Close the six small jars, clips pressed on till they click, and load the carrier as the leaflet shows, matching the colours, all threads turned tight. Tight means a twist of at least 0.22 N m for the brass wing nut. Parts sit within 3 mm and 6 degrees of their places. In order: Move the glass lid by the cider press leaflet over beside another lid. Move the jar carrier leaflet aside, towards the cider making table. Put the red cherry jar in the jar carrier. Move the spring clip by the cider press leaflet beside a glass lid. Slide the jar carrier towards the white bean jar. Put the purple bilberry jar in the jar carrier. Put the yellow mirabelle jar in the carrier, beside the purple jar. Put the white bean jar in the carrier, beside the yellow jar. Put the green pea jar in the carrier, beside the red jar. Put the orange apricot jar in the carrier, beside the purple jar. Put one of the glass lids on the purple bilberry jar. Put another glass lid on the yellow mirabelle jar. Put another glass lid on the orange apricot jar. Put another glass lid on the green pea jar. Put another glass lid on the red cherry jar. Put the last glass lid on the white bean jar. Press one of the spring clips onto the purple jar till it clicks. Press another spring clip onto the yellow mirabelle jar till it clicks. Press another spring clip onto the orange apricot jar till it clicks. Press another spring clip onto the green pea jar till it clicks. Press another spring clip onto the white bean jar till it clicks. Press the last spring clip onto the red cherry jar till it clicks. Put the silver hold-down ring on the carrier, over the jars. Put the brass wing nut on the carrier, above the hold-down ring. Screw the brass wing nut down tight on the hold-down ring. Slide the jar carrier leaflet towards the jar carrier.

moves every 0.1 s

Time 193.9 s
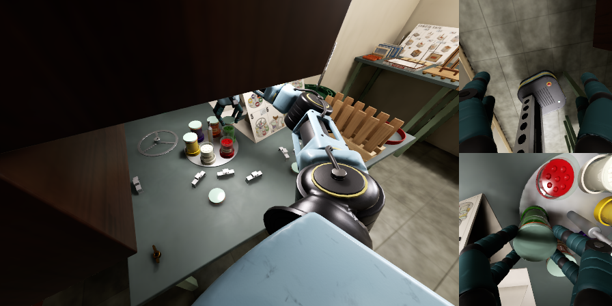C546 R502595397500600499406500467040t519472630i519528631m481527631r481472631e557557346 L392594168500600500470500595112t519566631i519434631m481434631r481566631e454548125 E453546

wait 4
R502499499
hold
hold
hold
R501505500
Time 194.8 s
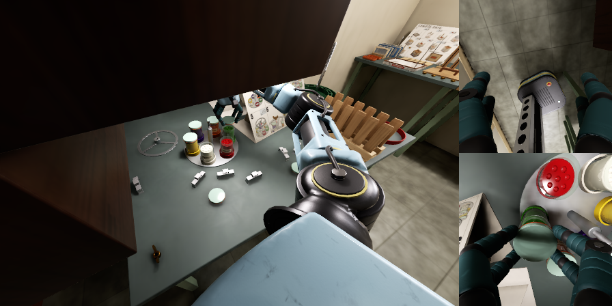C546 R503595397500600500406500467040t519472630i519528631m481527631r481472631e557557346 L392594168500600500470500595112t519566631i519434631m481434631r481566631e454548125 E453546

R502511500
R502515500
R501515500
R501513500
R501511500
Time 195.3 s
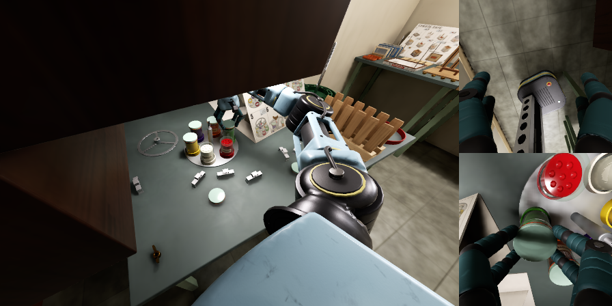C546 R503601397501600500406500467040t519472630i519528631m481527631r481472631e558558346 L392594168500600500470500595112t519566631i519434631m481434631r481566631e454548125 E453546

R501510500
R500510499
hold
R500504499
Rt499512497i501477493m501478493r501522493
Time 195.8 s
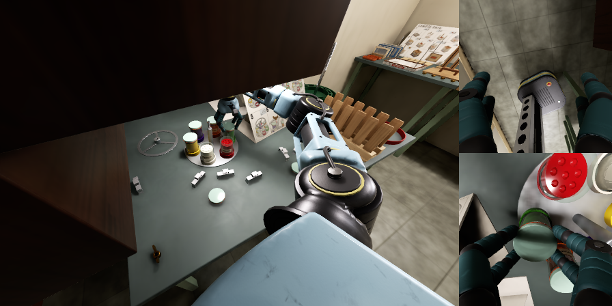C546 R503604397500600500406500467040t519472630i519528631m481527631r481472631e558559346 L392594168500600500470500595112t519566631i519434631m481434631r481566631e454548125 E453546

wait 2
R501500500
Rt500510498i501483495m501483495r501517495
Rt500503500i500494499m500494499r500506499
Rt500499500i500501500m500501500r500499500
Rt500497500i500503500m500503500r500497500
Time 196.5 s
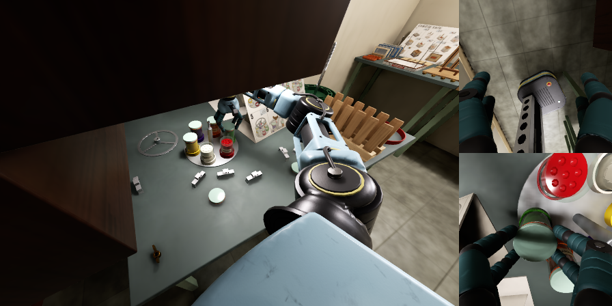C546 R503604397500600500406500467044t519470631i519530631m481529631r481470631e558559346 L392594168500600500470500595112t519566631i519434631m481434631r481566631e454548125 E453546

Rt500496500i500504500m500504500r500496500
hold
Rt500499500
Rt500499500i500502500m500503500r500498500
R501497499
R501489499
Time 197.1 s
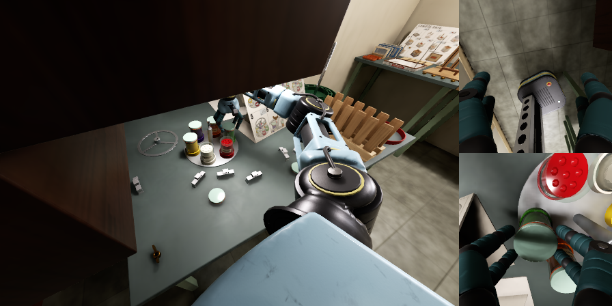C546 R503603397500600500406500467051t519466631i519534631m481534631r481467631e558559346 L392594168500600500470500595112t519566631i519434631m481434631r481566631e454548125 E453546

R503479498r500499500
R513475492500501500500
R526478483500503500500t500495500i500505500m500505500r500495500
R542489474500506500500
R554501467500507500500
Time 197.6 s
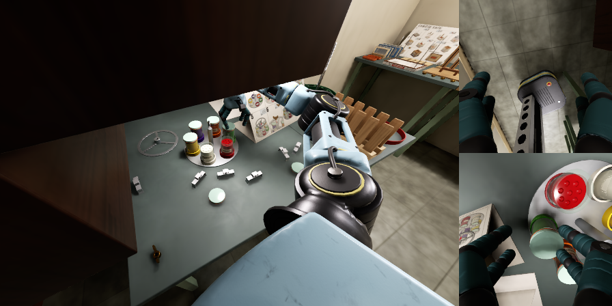C546 R511596392500600501404500471059t519462631i519538631m481538631r481463631e566557344 L392594168500600500470500595112t519566631i519434631m481434631r481566631e454548125 E453546

R561509462499508500500
R564513460499509500500
R565514459499509500500
R565514459499509500500e552466447
R565514458498509500500
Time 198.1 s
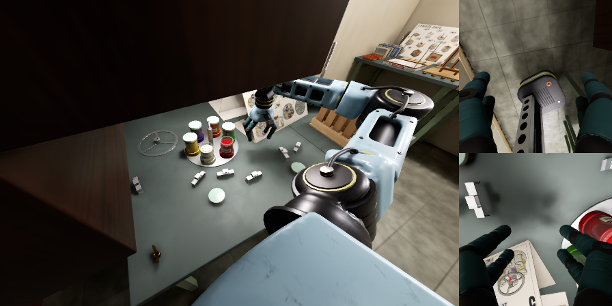C546 R536601377500600502402501482061t519462630i519539631m481539631r481462631e590545327 L391594168500600500470500595112t519566631i519434631m481434631r481566631e454548125 E453546

R565514459498510501500
R565515459498510500500
R565515459499510500500e526475437
R564515460499509500500e521481438
R561514461499509500500e516485440
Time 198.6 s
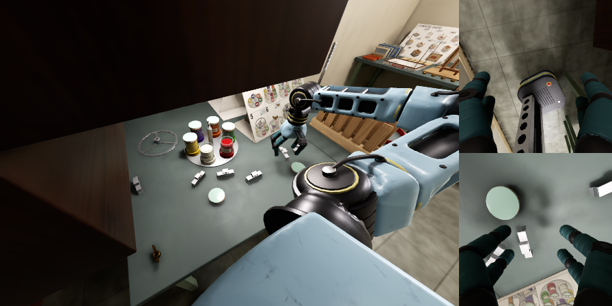C546 R561607362500600501400500495061t519462630i519539631m481539631r481462631e603534303 L391594168500600500470500595112t519566631i519434631m481434631r481566631e454548125 E453546

R552512467499507500500
R540509474499506500500
R524506484
R512503492
hold
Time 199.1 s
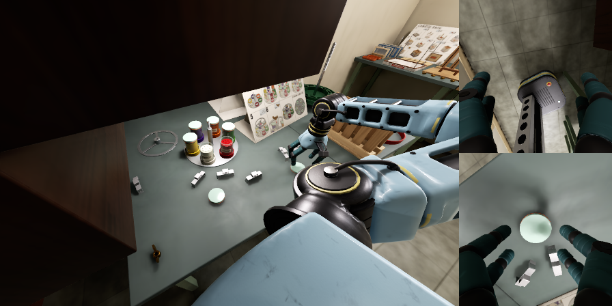C546 R574611353499600501400499501061t519462630i519539631m481539631r481462631e606531288 L391594168500600500470500595112t519566631i519434631m481434631r481566631e454548125 E453546

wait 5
R499500501
hold
hold
hold
hold
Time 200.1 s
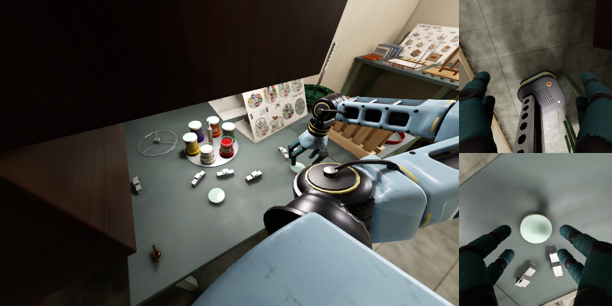C546 R574611354500600500400500501061t519462630i519539631m481539631r481462631e606531289 L391594168500600500470500595112t519566631i519434631m481434631r481566631e454548125 E453546

R499509501
R499518501
R499525501
R499526501t500504500i500495500m500495500r500504500
R499525500t500505500i500493500m500493500r500507500e500506509
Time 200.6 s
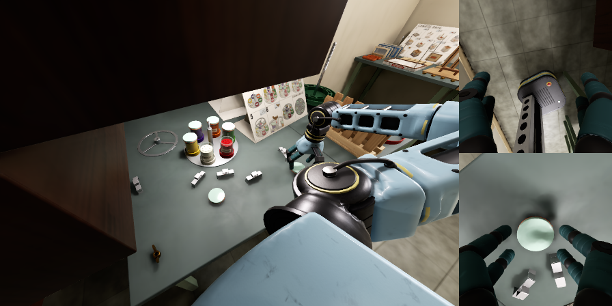C546 R574618354500600500400500501057t519463631i519537631m481537631r481463631e605532291 L391594168500600500470500595112t519566631i519434631m481434631r481566631e454548125 E453546

R499522500i500495500m500495500r500505500e500506508
R500515500t500509500i500492500m500492500r500508500e500506506
R500508500t500506500i500492499m500492499r500508499
R500503500t500503500i500496500m500496500r500504500
Rt500502500i500496500m500496500r500504500
Rt499508499i500487498m500487498r500512498
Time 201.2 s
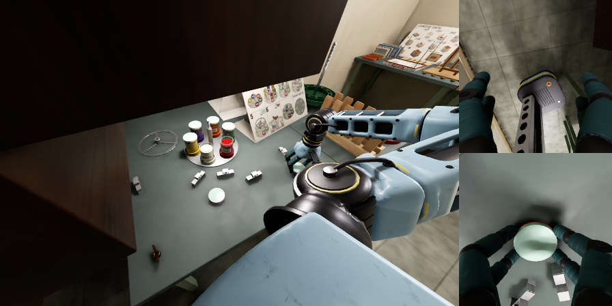C546 R574623354500600500400500501044t519470631i519530631m481530631r481470631e606533294 L391594168500600500470500595112t519566631i519434631m481434631r481566631e454548125 E453546

Rt499514496i500478494m500478494r500521494
Rt500515496i500477493m500477493r500523493
R500499500
R500489500
R498478501
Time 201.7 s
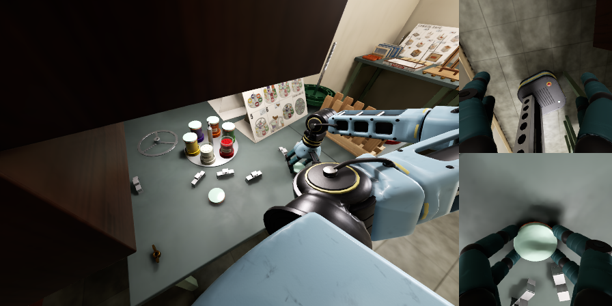C546 R573622354500600500400500501040t519472630i519528631m481528631r481472631e605533293 L391594168500600500470500595112t519566631i519434631m481434631r481566631e454548125 E453546

R486468504500498500500
R469465509500496500500
R451469514500493500500e495504526
R437475519500491500500e491511542
R428479521500490500500e486517553
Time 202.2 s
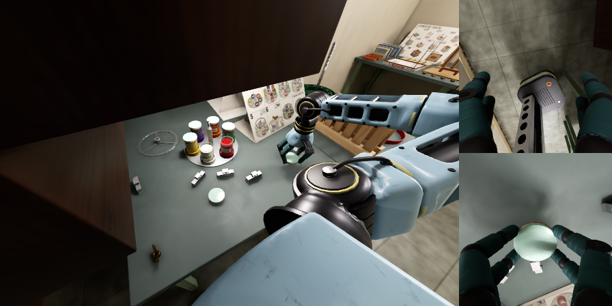C546 R561610358500600500400500495040t519472630i519528631m481528631r481472631e604533299 L391594168500600500470500595112t519566631i519434631m481434631r481566631e454548125 E453546

R424481522500490500500e480521560
R423481522500490500500e474525562
R424481521500489501500e467529562
R424481521500489501500
R424481521500489501500
